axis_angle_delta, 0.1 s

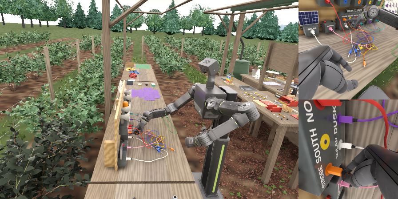R 664 65 906, 67 73 -13, -1 -17 -98, 0, tips 11 35 104, 14 43 105, 6 38 53, -8 35 48, -18 35 43. L 270 374 1021, -36 -66 -66, -93 34 17, 11, tips 12 -23 105, 13 -56 105, 5 -37 62, -8 -34 56, -18 -33 50. Base. Camera 668 1474 1739, -8 -93 -35, -100 7 5

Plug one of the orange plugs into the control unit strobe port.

right position: -0.4 -0.1 -0.1; rotation: 0.09 -0.88 -0.46 0.2; thumb: 0.3 0.9 -0.4; index: 0.2 -1.1 -0.5; middle: 0.0 0.0 0.1; ring: 0.0 0.0 0.0; little: 0.1 -0.1 0.0
left position: 0.2 0.0 0.0; rotation: 0.59 0.80 0.01 0.1; gripper: 1.0; thumb: 0.0 0.0 0.0; index: 0.0 0.1 0.0; middle: 0.0 0.0 0.0; ring: 0.0 0.0 -0.1; little: 0.0 0.0 0.0
base: 0.0 0.0 0.0
